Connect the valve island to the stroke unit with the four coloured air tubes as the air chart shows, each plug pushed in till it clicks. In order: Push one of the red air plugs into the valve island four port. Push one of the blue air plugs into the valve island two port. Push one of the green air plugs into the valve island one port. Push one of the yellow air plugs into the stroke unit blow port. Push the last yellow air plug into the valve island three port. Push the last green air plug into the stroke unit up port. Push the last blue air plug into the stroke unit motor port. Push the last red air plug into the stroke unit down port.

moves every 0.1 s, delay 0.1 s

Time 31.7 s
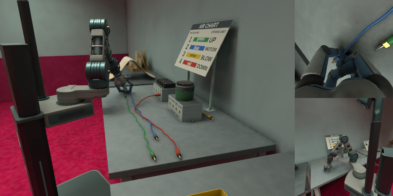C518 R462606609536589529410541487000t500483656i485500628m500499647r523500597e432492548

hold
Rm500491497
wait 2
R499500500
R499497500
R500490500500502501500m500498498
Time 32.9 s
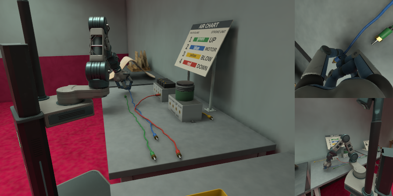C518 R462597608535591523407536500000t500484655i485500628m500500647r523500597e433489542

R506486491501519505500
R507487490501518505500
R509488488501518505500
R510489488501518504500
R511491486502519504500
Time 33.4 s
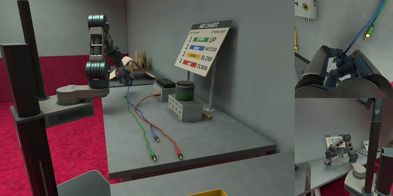C518 R466590603533594513410527533000t500484656i485500628m500499648r523500597e434487537

R512493485502519504500
R513494484502518504500
R513495484502518504500
R514497484503518504500
R515498484504518503500
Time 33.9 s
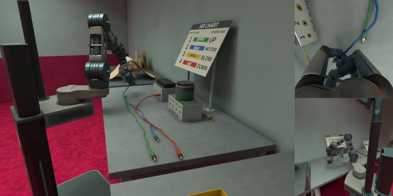C518 R473587594529595506425519563000t500484656i485500628m500499648r523500597e436486532

R516499483504518503500
R516500484503518503500
R517502484504519503500
R517503486504519502500
R517504486504518502500
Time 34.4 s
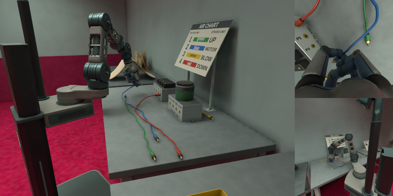C518 R481587586526597504450509586000t500484656i485500628m500499648r523500597e439486528

R517505488505518501500
R519508488505517501500
R521511489504516501500
R523514493503512501500
R524516495502507500500
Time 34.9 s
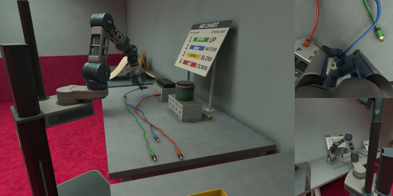C518 R492591579524597504480501598000t500484656i485500628m500499648r523500597e444488529

R518513497501504500500e512508504
R511508499
hold
R501501500
R500500500
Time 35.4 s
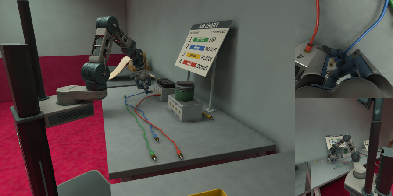C518 R499596579524597504485500599000t500484656i485500628m500499648r523500597e447490530

hold
hold
R501500501
R503499501500499500500
R505499502500498500500
R506499502500498500500
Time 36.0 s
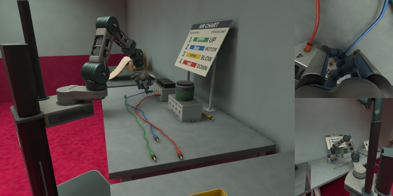C518 R499596579524597504484500599000t500484656i485500628m500499648r523500597e448490531

R506500502
R506500502500499500500
R505500501
R504500501
R504500501
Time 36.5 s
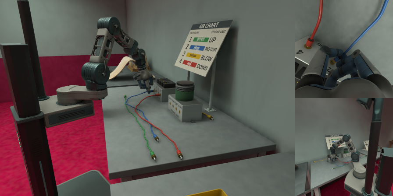C518 R502596580524597504482500598000t500484656i485500628m500499648r523500597e450491532

R504499501
hold
R503500501
hold
hold
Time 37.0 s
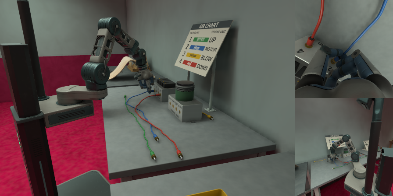C518 R503596580524597504482500598000t500484656i485500628m500499648r523500597e450492532

Rm500495498
Rm500492497
Rm500490496
R504500500m500491497
R507500501
R509500502t500525483m500491496
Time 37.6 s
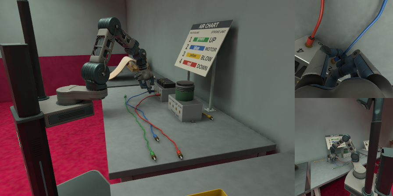C518 R504596580524597504482500598000t500483656i485500628m500499648r523500597e451492532

R510500502
R511499502
R513499503m500497498
R512500503m500495497
R512499503m500492495
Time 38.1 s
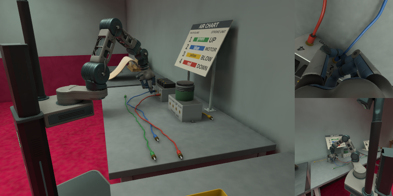C518 R506596581523597504481501598000t500484656i485500628m500500648r523500597e452493534

Rm500490495
Rm500491496
Rm500492498
hold
R509499503
R506499502
R504499501
R501499500
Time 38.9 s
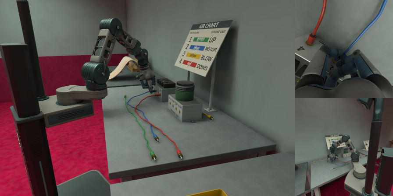C518 R506596581523597504482500598000t500484656i485500628m500499648r523500597e452492533

R500499500
R499499500m500496498
R498499500m500494497
Rt500526483m500491495
Rm500489494
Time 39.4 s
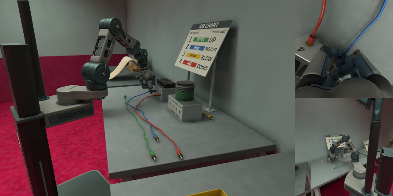C518 R506596580524597505482500598000t500484656i485500628m500499648r523500597e451492533

hold
Rm500490495
hold
Rt500508494m500495498
Rt500489497m500493496
Rm500490495
Rt500490496m500489494
Rt500488502m500493495
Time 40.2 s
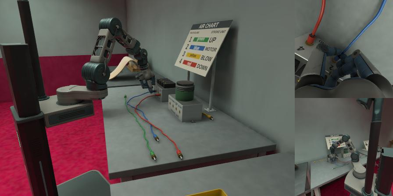C518 R506596581524597505482500598004t500475653i485500628m500497648r523500597e451492533

R499501498t500492504m500495496
Rt500496504m500495494
Rm500496495
Rm500495494
Rm500495495
Rm500497499
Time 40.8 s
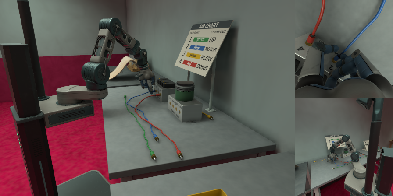C518 R505596581524597505482500598013t500466657i484500627m500498647r523500596e451492533

Rt500500501m500498500
hold
Rm500498499
R499498499
R498494499
R496488499499498500500
R493484499499495500500
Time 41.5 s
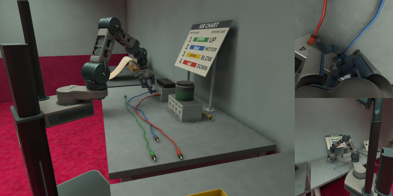C518 R504593580524597504481501598013t500466658i484500628m500498648r523500597e450491531

R490483499497490499500
R487484497496485499500
R483487498495483499500
R481489497495482498500
R479491497495481498500
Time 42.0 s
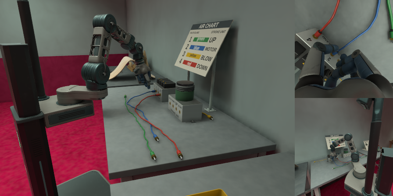C518 R497585579526597504456508589013t500466658i484500628m500498648r523500597e443487526

R478493496495481498500
R477496496495482497500
R476497497495482497500
R474499497495482497500
R474501497495482496500
